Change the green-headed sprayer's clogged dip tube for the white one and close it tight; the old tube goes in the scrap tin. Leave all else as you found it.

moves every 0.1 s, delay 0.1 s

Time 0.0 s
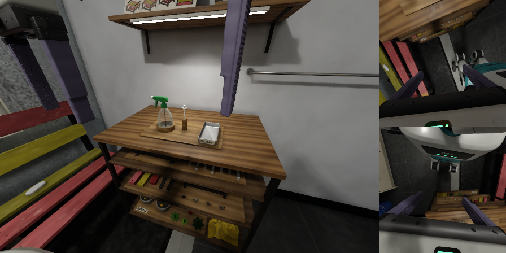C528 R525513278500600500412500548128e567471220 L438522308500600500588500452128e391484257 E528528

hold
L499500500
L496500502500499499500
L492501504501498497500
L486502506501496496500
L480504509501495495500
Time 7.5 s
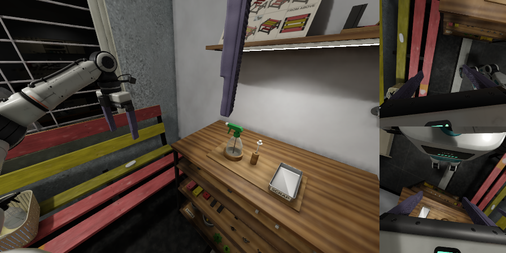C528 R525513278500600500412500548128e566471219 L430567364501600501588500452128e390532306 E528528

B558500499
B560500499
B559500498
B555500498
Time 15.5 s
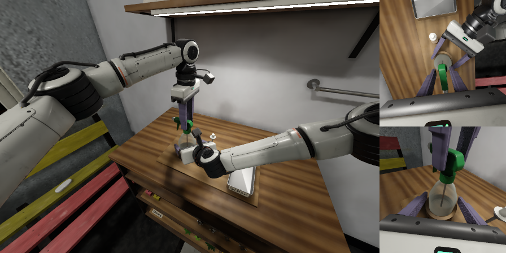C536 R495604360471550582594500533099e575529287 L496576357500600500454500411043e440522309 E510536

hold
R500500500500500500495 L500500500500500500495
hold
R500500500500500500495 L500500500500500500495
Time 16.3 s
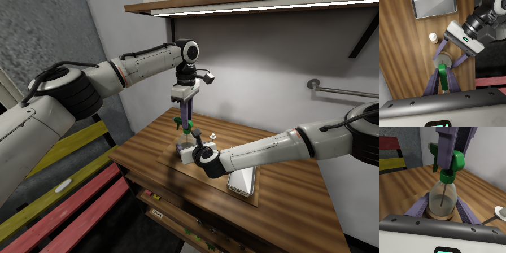C536 R495604360471550582594500533081e575529287 L496576357500600500454500411023e440522309 E510536

hold
R500500500500500500495 L500500500500500500495
R500500500500500500505
L500500500500500500495
R500500500500500500505
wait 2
L500500500500488500490e500496499
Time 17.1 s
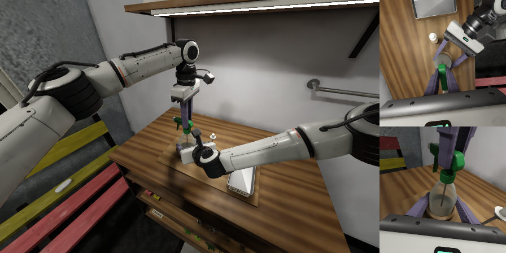C536 R495604360471550582594500533078e575529287 L496576357500600500454500411020e440522309 E510536

L500500500500475500500
L500500500500466500500
L500500500500462500500
L500500500500464500500
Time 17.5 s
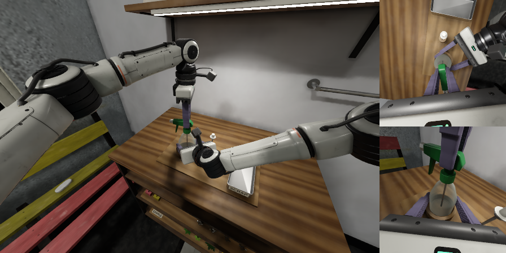C536 R495604360471550582594500534078e575529287 L496575357500600500492500400020e440521309 E510536

L500500500500471500500
L500500500500483500500e499497499
hold
hold
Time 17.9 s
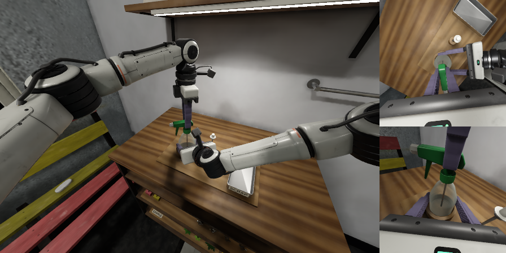C536 R495604360471550582594500534078e575529287 L496576357500600500528500404020e440521309 E510536

hold
L500500500500500500524
hold
hold
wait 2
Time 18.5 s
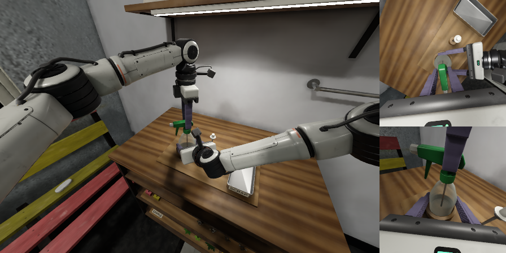C536 R495604360471550582594500533078e575529287 L496576357500600500528500404043e440521309 E510536

hold
L500492501
L499479502
L495476508
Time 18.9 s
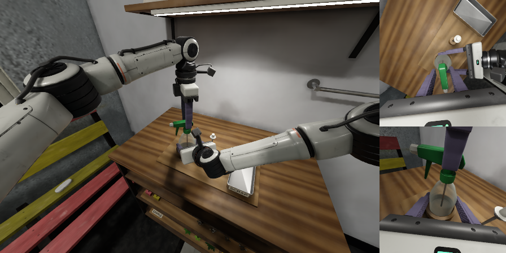C536 R495604360471550582594500533078e575529287 L496573358500600500528500404044e440520309 E510536

L488483516
L483494522500500500460
L482502522500500500460
L484511516500500501460
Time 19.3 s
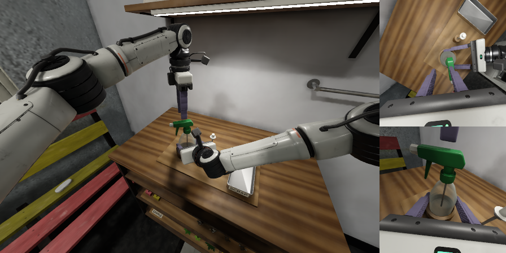C536 R495604360471550582594500533078e575529287 L490567365501600500528500404044e444517308 E510536

L488520506
L491520492501500500473
L492511477e458502501
L497503464500504500500e460497497
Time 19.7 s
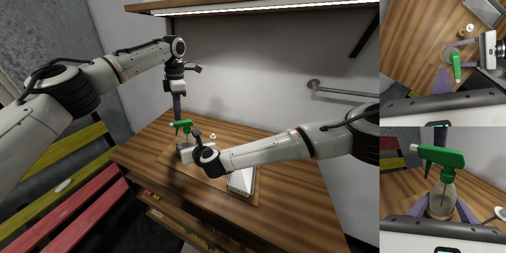C536 R495604359471550582594500533078e575529286 L485574365500600500527500404000e440521309 E510536

L503500455499509500500e467497496
L516499458499513500500
L532499468499515500500
L543499486499515500500
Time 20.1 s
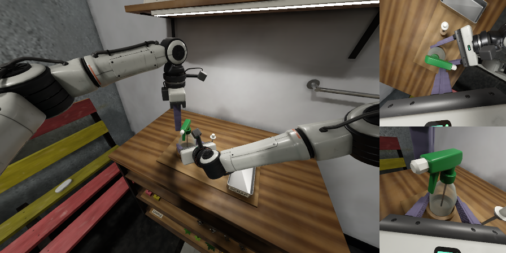C536 R495604360471550582594500533078e575529287 L489575348500600501513501401000e426520308 E510536

L546500505499515500500
L538500521499514500500
R499501500500499499505 L523500530500512500500
L512500534501511499500
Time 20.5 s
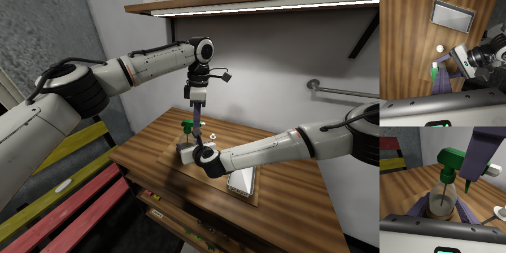C536 R495604360471550581594500533078e575529287 L506574351499600499491499400000e445521309 E510536

L498500537504512498500
L482499540507513498500
L466499532505514499500
L456499518500514501500
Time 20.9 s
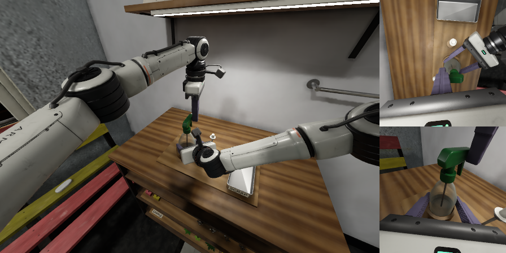C536 R495604360471550581594500534078e575529287 L503574367502600504473505404000e456522307 E510536

L457500499497514502500e462497504
L464500483497513502500e451495503
L473499470498513501500
R501500500 L486499459498513500500
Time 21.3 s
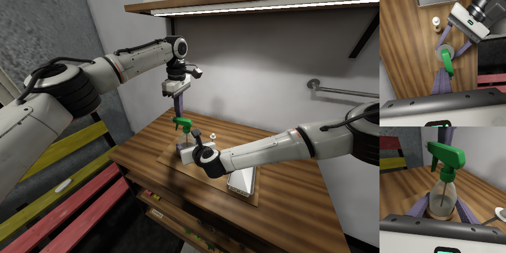C536 R495604359470550582594499535078e575529287 L486574365500600501453501412000e440521309 E510536

L503499455499514501500
L522500459499515501500
L537500471499515500500
L545500489499515500500e537496503
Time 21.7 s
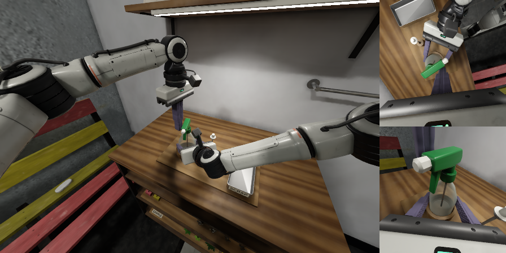C536 R495604359471550582594500534078e575529287 L490574347500600501435501424000e426521308 E510536

L544500507499514500500e549496502
L535499523499513500500e551499498
L524500533500513499500
L507500541503513498500
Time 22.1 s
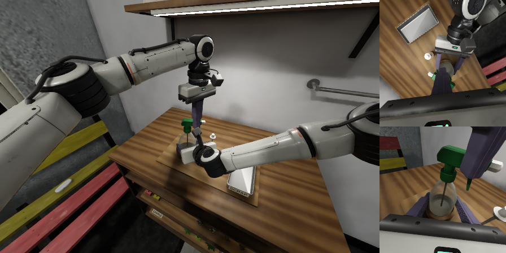C536 R495604360471550581594500534078e575529286 L507573352499600499421499439000e445520308 E510536

L491500544506513497500
L479499535506512498500
L474499521503511500500
L478499510501508501500
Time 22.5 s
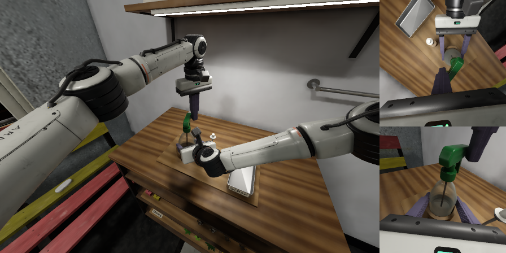C536 R495604360471551581594500534078e575528286 L503573367503600504411504456000e455521307 E510536

L485499504500505501500
L495490501501502500500
L502480498502500500540
L503477488499500501540
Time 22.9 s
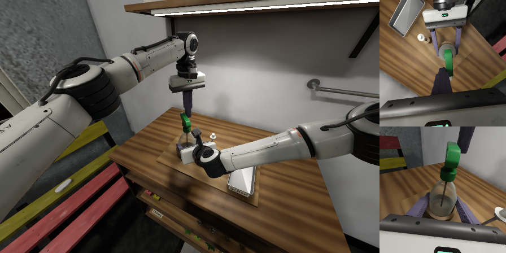C536 R495604359471550581594500534078e575528286 L497570369502600505408504461000e451520307 E510536

L499482478494500502540
L496489475495500502540e486491500
L494497476498500501540e472494502
L495500484499500500523
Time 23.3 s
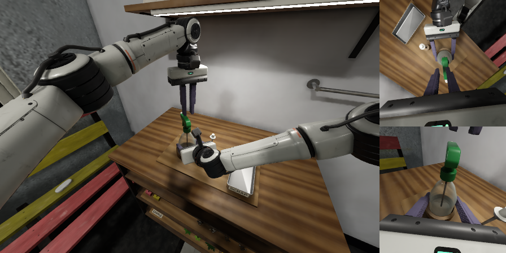C536 R495604359471550581594500534078e575529286 L497564360500600501408500461032e449516307 E510536

hold
hold
hold
hold
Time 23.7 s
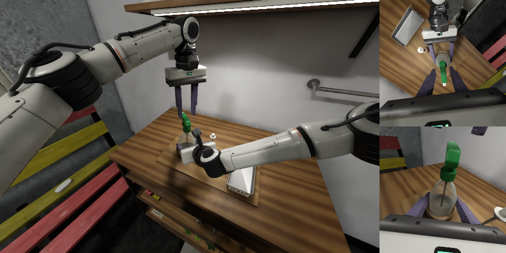C536 R495604359471550581594500534078e575528286 L496563358500600500408500461044e443515307 E510536

L500507499500502500500
L500514499500504500500
L500519500500503500500
L500521500
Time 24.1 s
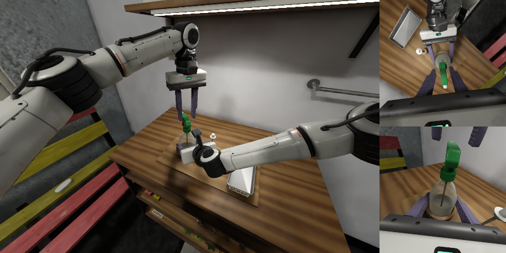C536 R495604359471550581594500534078e575528286 L496567357500600500406500465044e442517308 E510536

L500518500
L500511500500500500460
L500505500500500500460
L500501500500500500460
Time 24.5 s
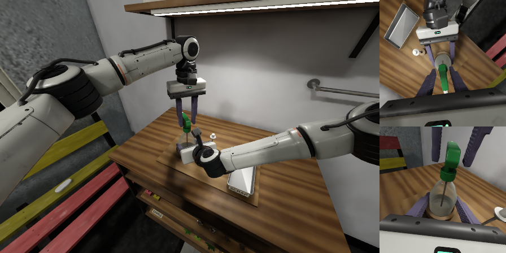C536 R495604359471550581594500534078e575528286 L496574357500600500406500465044e441521309 E510536

hold
L500499500500500500462
hold
L500499500500498500500
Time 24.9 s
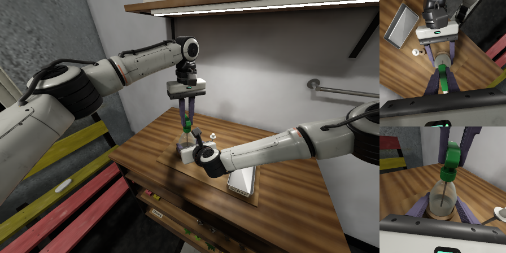C536 R495604360471550581594500534078e575528286 L496574357500600500406500465020e440521309 E510536

L500499500500486500500
L500499500500472500500
L500499500500461500500e499496499
L500499500500454500500
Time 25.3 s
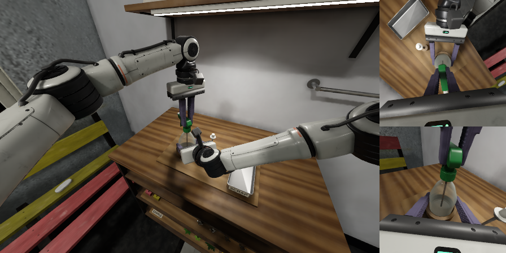C536 R495604359471550581594500534078e575528286 L496574357500600500420500440020e441521309 E510536

L500499500500450500500
L500499500500451500500
L500499500500457500500e500497499
L499500500500466500500
